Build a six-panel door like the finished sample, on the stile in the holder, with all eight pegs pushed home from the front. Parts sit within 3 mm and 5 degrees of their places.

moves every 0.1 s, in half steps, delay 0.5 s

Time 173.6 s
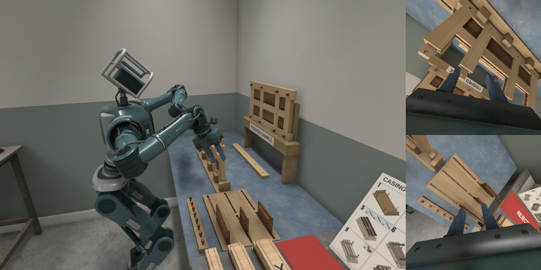C519 R514603464542591499584461463036e442577412 L500604554569570518446534577059e460556621

L475500584478470502500
L475498584478470502500
L477500582478470502500
L477500582478468502500
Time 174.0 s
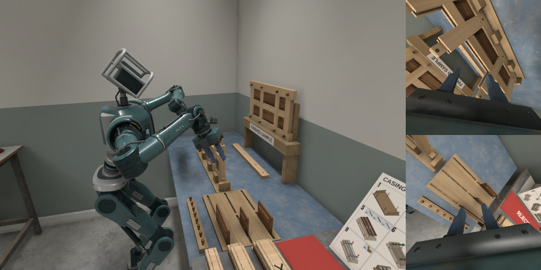C519 R514603464542591499584461463036e442577412 L495604572564574518431546556059e452560639

L475500582480468504500
L475498584480468502500
L475498584480468502500
L475498586480468502500e411516543
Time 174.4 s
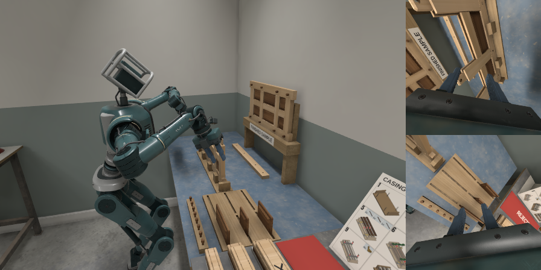C519 R514603464542591499584461463036e442577412 L490604590559578519421552532059e439563655

L475500586480468502500
L475498584482468501500
L475498586482466501500
L475498586482466501500
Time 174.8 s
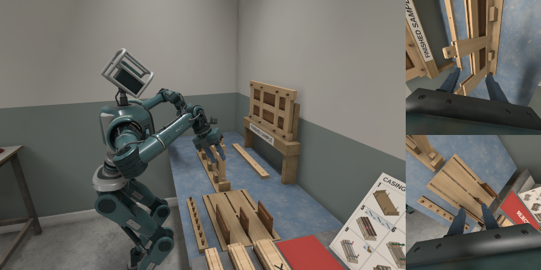C519 R514603464542591499584461463036e442577412 L485604607554582519416554504059e423569666

L475500588482466501500
L475500586484466501500
L475498586484466501500
L475498582484466501500
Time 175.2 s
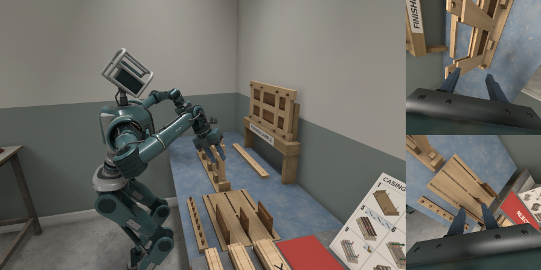C519 R514603464542591499584461463036e442577412 L479604628548586519418551474059e404573673

L478498574486470501500
L483498558490474501500
L489498537494480500500
L495500516496486502500
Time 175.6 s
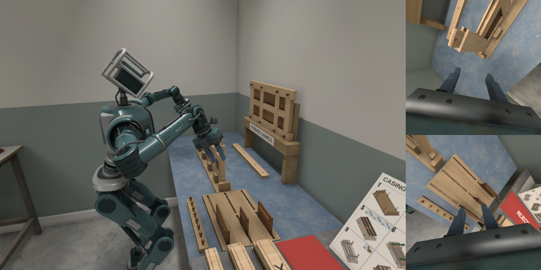C519 R514603464542591499584461463036e442577412 L474604644543588520426547451059e389577674

L498500506
hold
L500500500
hold
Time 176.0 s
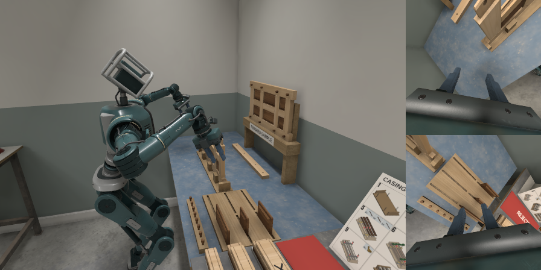C519 R514603464542591499584461463036e442577412 L470603658538590520438541433059e383578674

B501501501
B506504511
B516511527
B526518545
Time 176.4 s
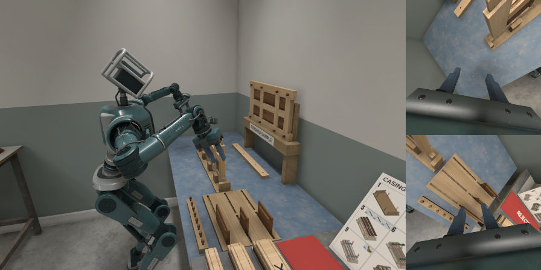C519 R514603464542591499584461463036e442577412 L469603660537591520441539430059e383578674

B532523557
B534524561
B532523556
B524517543
B513510524
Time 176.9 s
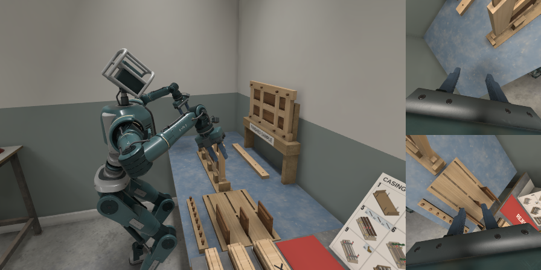C519 R521603473542591501586460467036e455577421 L466603666536591522444540427059e378578678

hold
hold
hold
hold
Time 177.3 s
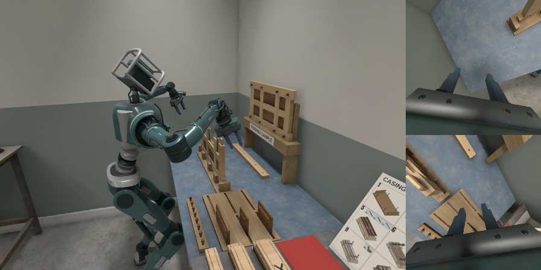C519 R541603509541591508590461482036e483577445 L455603691531591527457539419059e366578687

hold
hold
hold
R504510478498496504505
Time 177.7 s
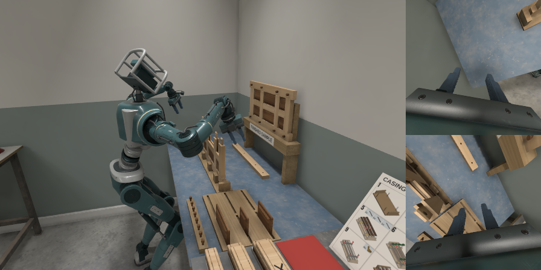C519 R543603515541591509591461485036e485577447 L452603694531591528459539418059e365578687

R508522451495492508500
R512534425493490513500
R515542411491488515497
R516546402491488515500
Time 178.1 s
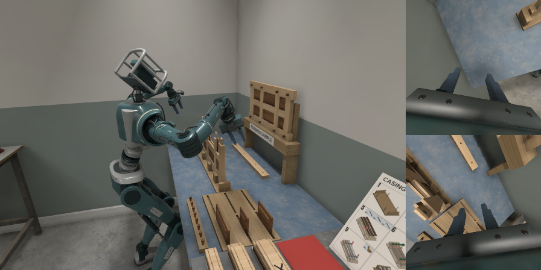C519 R543603515541591509591461485036e485577447 L452603694531591528459539418059e365578687

R518546400491488515500
R518544400491488517500
R516544402493486517500
R516544400493486517500
